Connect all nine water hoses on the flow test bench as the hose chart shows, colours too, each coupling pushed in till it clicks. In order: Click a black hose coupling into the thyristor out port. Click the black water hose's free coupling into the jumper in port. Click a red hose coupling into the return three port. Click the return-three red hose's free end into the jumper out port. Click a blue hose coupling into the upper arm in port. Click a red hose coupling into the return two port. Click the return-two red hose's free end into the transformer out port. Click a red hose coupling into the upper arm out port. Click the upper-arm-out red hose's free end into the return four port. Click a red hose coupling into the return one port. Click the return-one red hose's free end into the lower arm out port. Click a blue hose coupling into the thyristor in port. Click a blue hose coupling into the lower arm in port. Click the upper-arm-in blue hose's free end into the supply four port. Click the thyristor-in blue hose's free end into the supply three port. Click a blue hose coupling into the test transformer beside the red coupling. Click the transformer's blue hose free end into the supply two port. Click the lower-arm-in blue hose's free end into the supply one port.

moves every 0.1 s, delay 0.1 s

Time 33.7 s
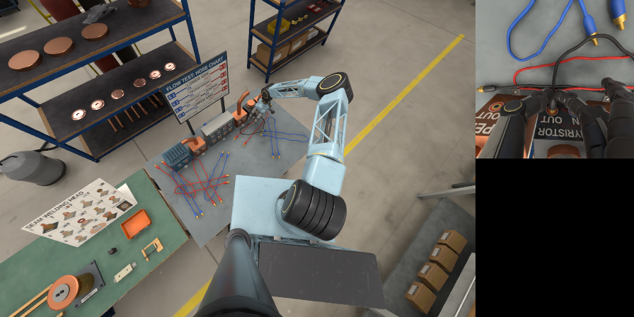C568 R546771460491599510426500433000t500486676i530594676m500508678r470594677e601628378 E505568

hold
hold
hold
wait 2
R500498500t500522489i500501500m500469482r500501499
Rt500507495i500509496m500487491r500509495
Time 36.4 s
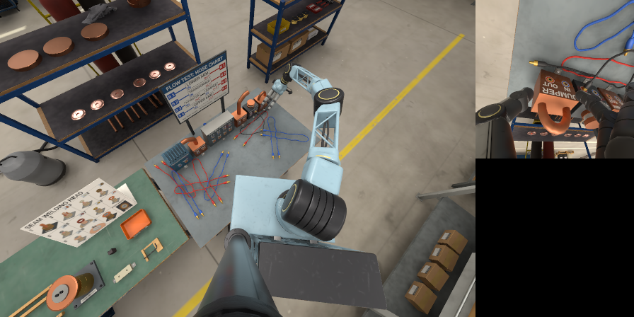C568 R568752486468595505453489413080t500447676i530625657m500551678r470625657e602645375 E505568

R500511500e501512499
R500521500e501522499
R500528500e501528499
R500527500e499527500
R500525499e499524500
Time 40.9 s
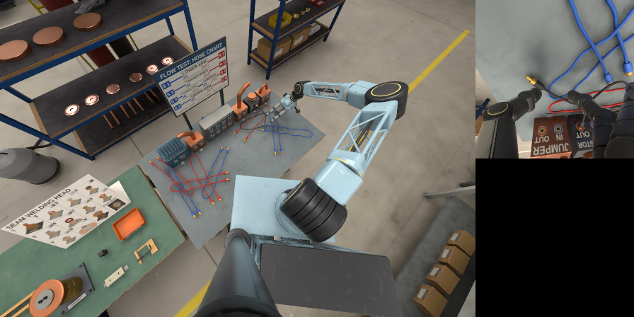C568 R583751452476596515419489443045t500465676i530625657m500533678r470625657e637619355 E505568

R498495500497531497500t500501500m500498499e464455522
R498494501496532497500t500506498i500497502m500490497r500497502e457456524
R498494501496533497500t500502500i500501500m500498500r500501500e456462522
R499495500496534498500t500504500i500501499m500497501r500501499
R499494501495536498500t500503501m500499501
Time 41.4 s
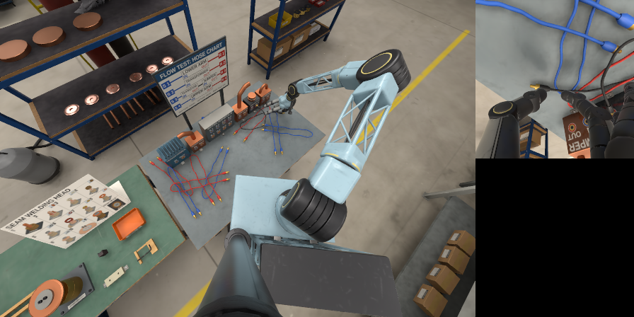C568 R582749452492598519400492503026t500474675i530624657m500523678r470624657e616595366 E505568

R498494501495537498500t500503499i500500501m500495498r500500501
R498494502495537499500t500511496i500495504m500482493r500495504
R499495501495537500500t500502500i500500501m500500501r500501500
R501494502495537501500t500504499i500499501m500496499r500499501
R500494502495537501500t500496502i500503498m500509503r500503498e482499507
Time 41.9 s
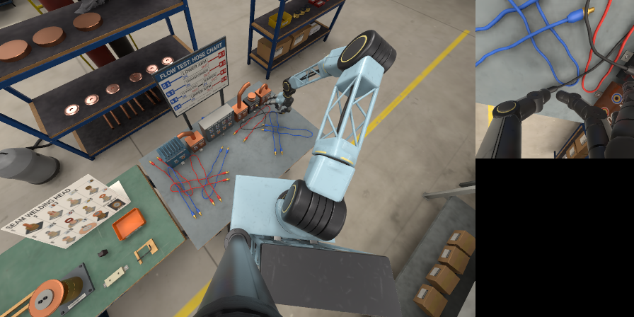C568 R582746453503599513420495560012t500480674i530622659m500515676r470623658e601589372 E505568

R500495502495537502500e487501505
R501495501495537502500i500501499e488502505
R502495501496537503500t500499501m500502501
R501494502497536504500
R503493503498536504500
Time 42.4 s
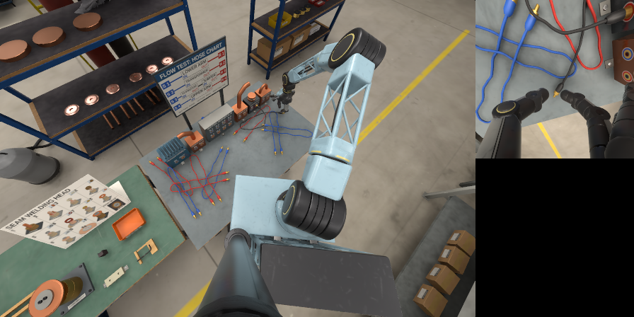C568 R583743453503600502475498597021t500477676i530624657m500521678r470625657e594588375 E505568

R511491508498529503500
R518489515499519502500
R518499515499509501500
R512515509
R504518503
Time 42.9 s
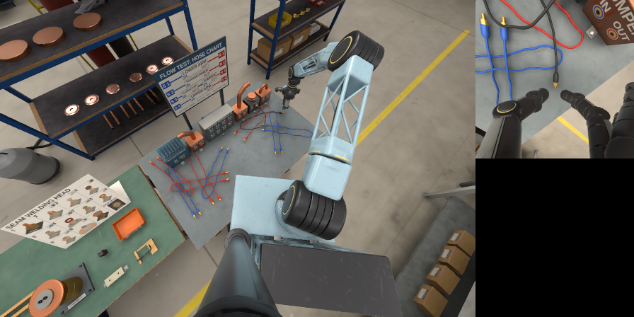C568 R589742459500600499512501599021t500477676i530625657m500521678r470625657e594593376 E505568

R501509501
hold
hold
R498504502501494500500t500499500m500501500
R495508503501489500500t500496500m500504500
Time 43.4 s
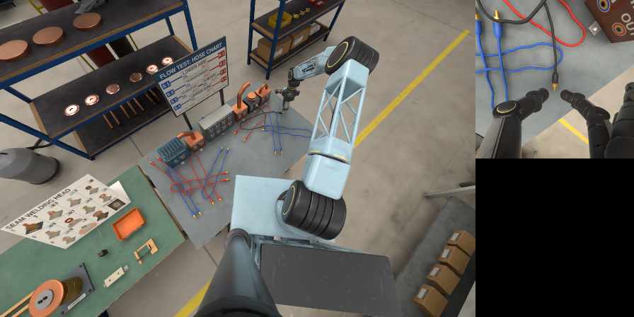C568 R590745459500600499511501599021t500477676i530625657m500521678r470625657e595595376 E505568

R492511502500485500500
R491512502500483500500
R491514502501483500500m500501500
R493515503501484500500
R493517502501487500500
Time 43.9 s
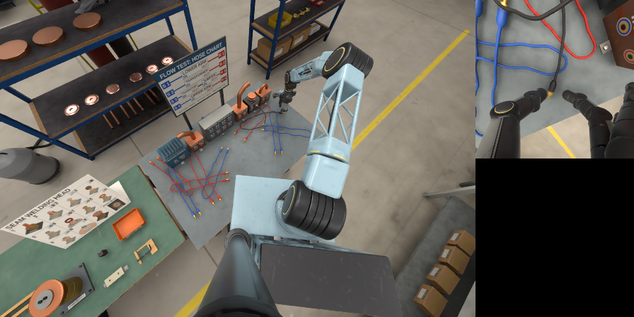C568 R585752460500600500481500598028t500473676i530625657m500525678r470625657e595602378 E505568

R493520502500490500500
R495519502
R497518501500500500500e499516502
R497510500501508500500e498506501
R496504498501515500500
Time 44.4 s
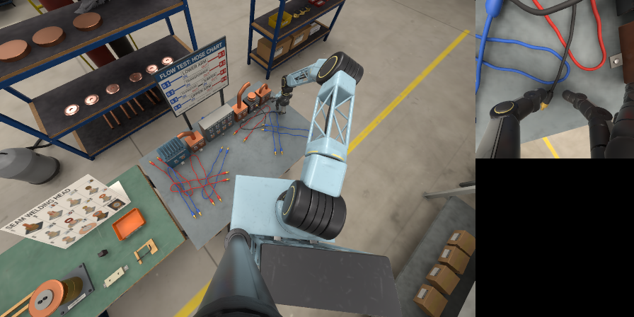C568 R583760461500600500474500596028t500473676i530625657m500525678r470625657e594609379 E505568

R495499499501519500500
R494500498500519500500
R496503498500518500500
R498503499500516500500
R499503500500510500500
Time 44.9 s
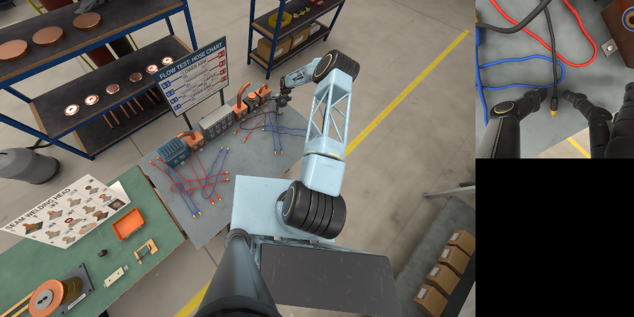C568 R581760460500600501505499600028t500474676i530625657m500525678r470625657e590607381 E505568

R498503501500504500500
hold
hold
R497502501t500501500m500498500
R496501502t500504500m500495500
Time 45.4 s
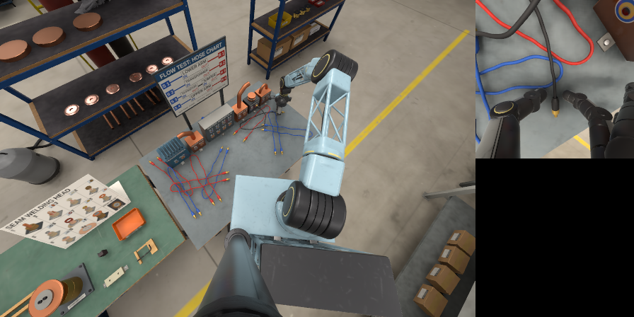C568 R581760461500600500512500599028t500474676i530625657m500525678r470625657e589608381 E505568

hold
R499502501t500504500m500495500
Rt500504500m500495500
Rt500504500m500495500
Rt500504500m500495500
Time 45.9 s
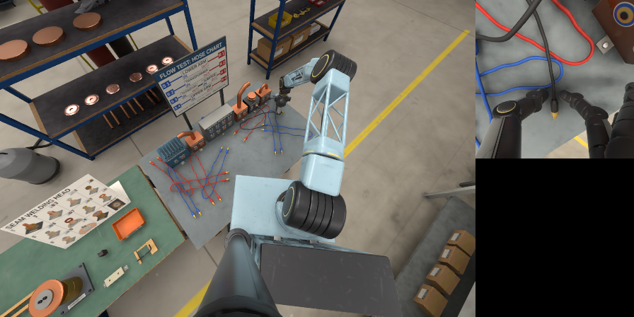C568 R580761461500600500512500599016t500478676i530625657m500518678r470625657e588608381 E505568

Rt500505500m500495500
Rt500505500m500495500
Rt500505500m500495500
Rt500505500m500495500
Rt500505500m500495500
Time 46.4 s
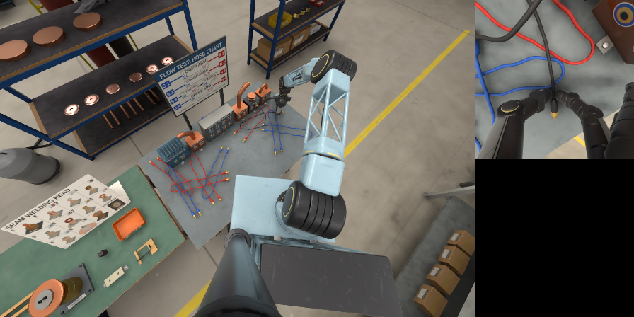C568 R580761461500600500512500599004t500483676i530625657m500511678r470625657e588608381 E505568

Rt500506500m500494500
R499500500t500502499m500493499
R498495500t500507497i500499501m500491496
R497488500t500516493i500494505m500479489r500496503
R497480501t500524489i500493506m500469482r500492506
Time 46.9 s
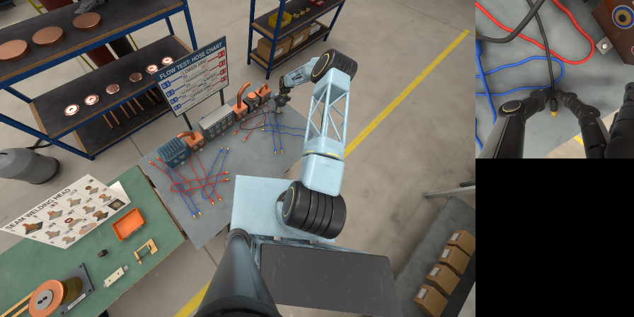C568 R580760461500600500512500599002t500483677i530624658m500508679r470625657e588607381 E505568

R497478500t500525488i500492506m500466480r500493506
R497481500i500492506r500492506
R497484500i500492506r500492506
R498490500i500492505r500492506
Ri500492505r500492505
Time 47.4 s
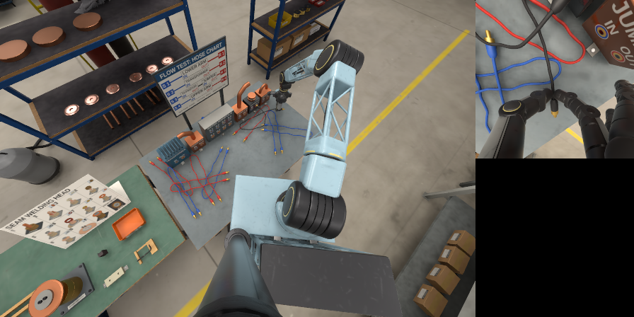C568 R578750461500600501512499599001t500484677i530612667m500508679r470612667e587599380 E505568

Ri500492505r500492505
Ri500492505r500493504
Ri500492504r500493504
hold
Ri500496502r500496502
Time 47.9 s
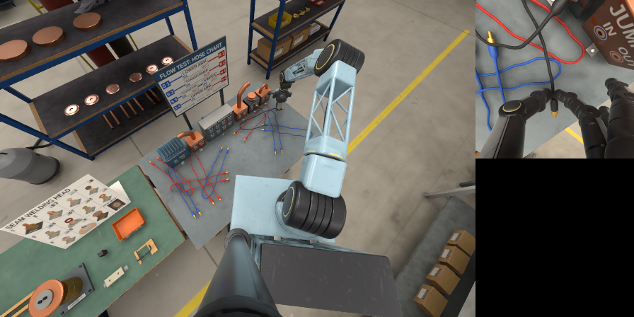C568 R578750461500600501512499599001t500484677i530599675m500508679r470601674e587598380 E505568

Ri500496501
R501499499i500497501r500498501
R505496493500499500500r500498501
R512491486500497500500
R513489483501488500500e519482490
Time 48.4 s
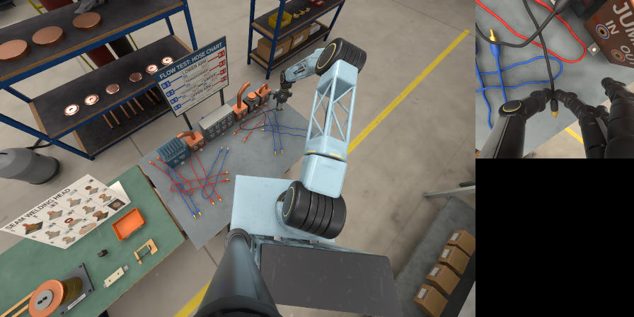C568 R580748458500600501510499600001t500484677i530594676m500508679r470597676e589595378 E505568

R510491486503477500500r500499500e522485489
R506495488503468500500e522489489
R503497488503465500500r500499500e522492489
R499497489503464500500r500498500e523496490
R495500491504464501500
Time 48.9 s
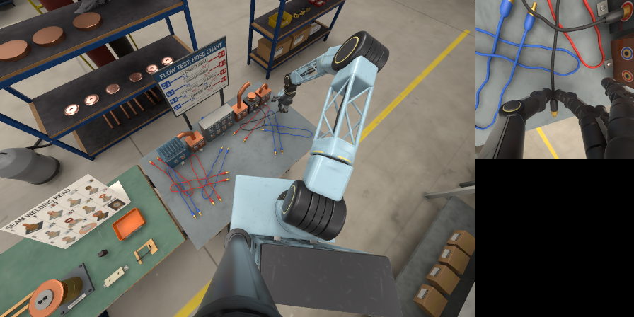C568 R583745452499600505464495593001t500484677i530595676m500508679r470596676e598590374 E505568

R492503497503463501500
R491504503503463502500
R491504507503464502500
R492504507503464503500
R492503508503464503500
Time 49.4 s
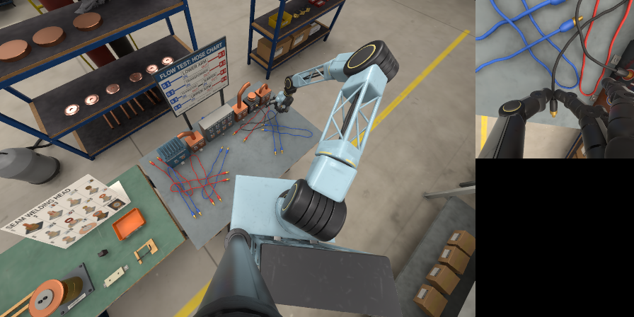C568 R578747453491599508412488545001t500484677i530595676m500508679r470594676e611597370 E505568

R492504508502464503500
R492504509502463504500e519536496
R492504510501463504500e515539497
R494504510501464504500
R492504510501464504500
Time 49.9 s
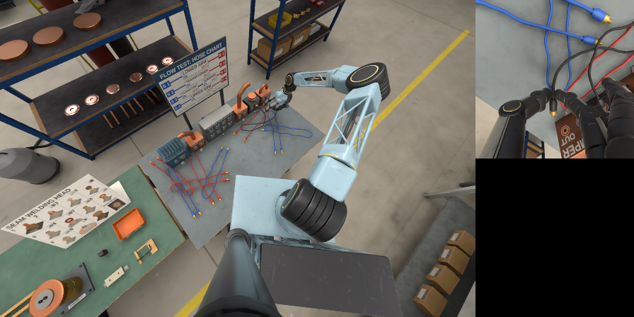C568 R574749457482598502402482488001t500484677i530595676m500508679r470594676e619611368 E505568

R491504510500465504500
R491504511500468503500
R488505514500478502500
R485506517500490501500
R488505513500497500500
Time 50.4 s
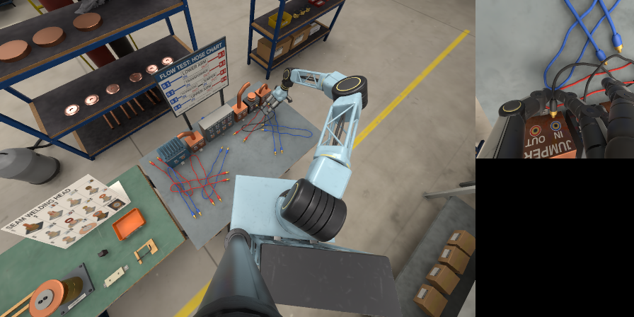C568 R569751464478597491423476441001t500484677i530595676m500508679r470594676e611629373 E505568

R495502506
hold
R501499500
hold
hold
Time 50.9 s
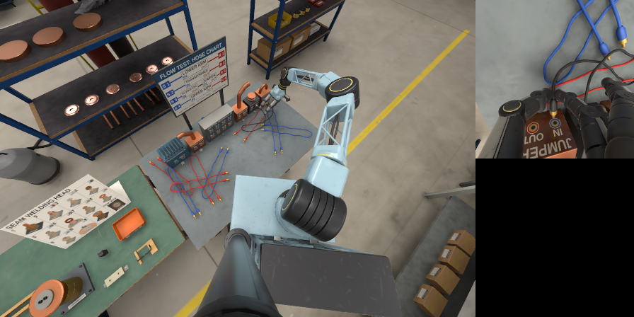C568 R567752466478597491423477441001t500484677i530595676m500508679r470594676e609630374 E505568

hold
R497499502
R493500505501499499500
R490500507
R491500507
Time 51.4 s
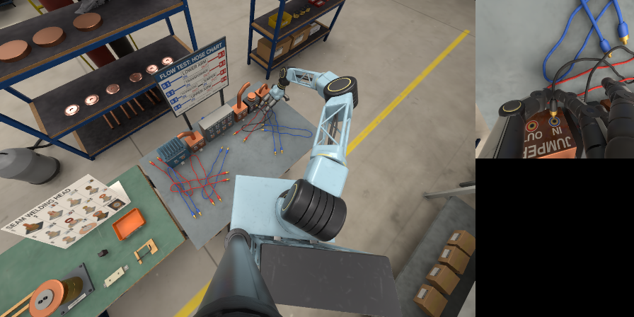C568 R566752467479597491423478440001t500484677i530595676m500508679r470594676e608630374 E505568

R493499506
R495500506
R496500505
R496500504
R497500503
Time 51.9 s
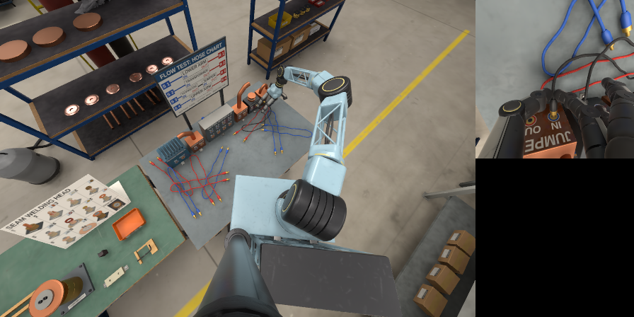C568 R563752470479597491423478440001t500484677i530595676m500508679r470594676e603632376 E505568

hold
hold
hold
R498499501500497500500
R497498502500494500500
R496498504500494500500
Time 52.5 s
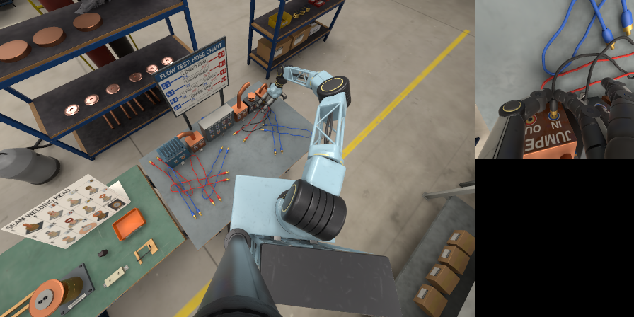C568 R562752471479597491424478439001t500484677i530595676m500508679r470594676e602632377 E505568

R495499505500496500500
R493500507
R492500508
R491499510501499500500
R489499511
